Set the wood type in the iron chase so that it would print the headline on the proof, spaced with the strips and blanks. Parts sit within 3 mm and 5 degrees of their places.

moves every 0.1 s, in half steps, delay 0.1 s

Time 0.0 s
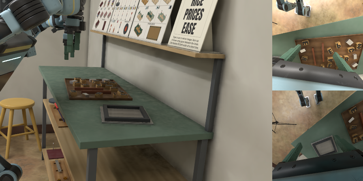C513 R438539572500600500503500600110e417503500 L415558663500600500504500600110e356517711

hold
R499502497
R498504492
R495512474
R491524453
R486536431
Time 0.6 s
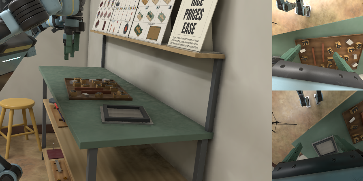C513 R437541570500600500503500600110e417504497 L415558663500600500504500600110e356517711

R483544412
R481546404e481528401
R479548403e473530402
R479548403e468534406
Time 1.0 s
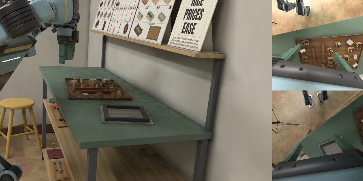C513 R434550552500600500503500600110e415509478 L415558663500600500504500600110e356518711

R480550401e463540407
R481550401e457542413
R481548401e449544415
R481548401e441546417
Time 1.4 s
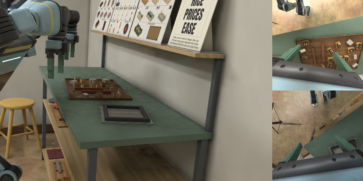C513 R430560531500600500503500600110e407518457 L415558663500600500504500600110e356518711

R481550401e435550423
R479550403e430548431
R479548403e422548436
R483544412e425542447
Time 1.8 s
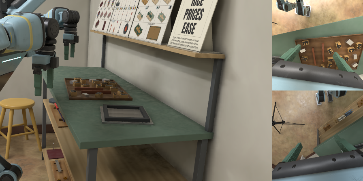C513 R426571509500600500503500600110e392529440 L415558663500600500504500600110e356518711

R484538427
R489526449
R496514472
R499504490
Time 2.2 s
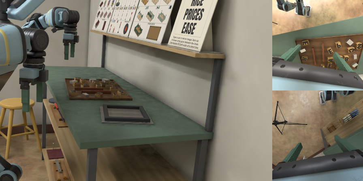C513 R422579493500600500503500600110e378537430 L415558663500600500504500600110e356517711

R499500497
hold
hold
hold
E491490
